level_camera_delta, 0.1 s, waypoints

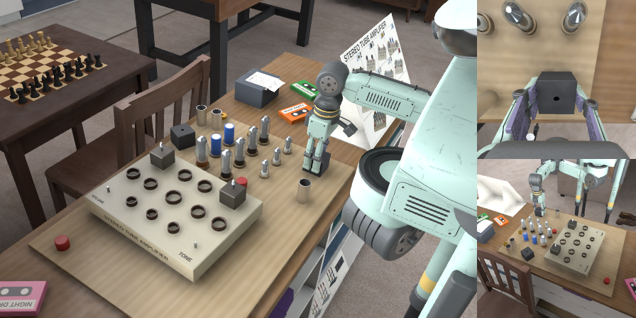R 242 738 935, 0 100 0, 55 0 83, 53. Base. Camera 785, 2 62 78, 100 -4 0

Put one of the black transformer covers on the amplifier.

R492465495501500501489 B500500500
